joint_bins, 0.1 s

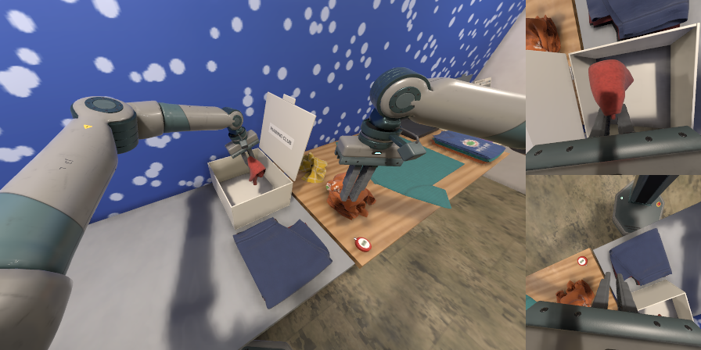R joints 102 47 -82 125 106 -99 80, 477 -211 354, 0 0 -100, 0 100 0, 14. L joints 100 20 -114 70 111 -57 76, 778 82 206, 16 -26 -95, -52 80 -30, 14. Torso joints 748. Base. Head 3 40. Camera 142 3 702, 76 4 -65, 5 -100 0

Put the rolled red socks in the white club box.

128 128 128 128 128 128 128 29 124 127 130 126 126 134 126 17 128 128 128 128 128 128
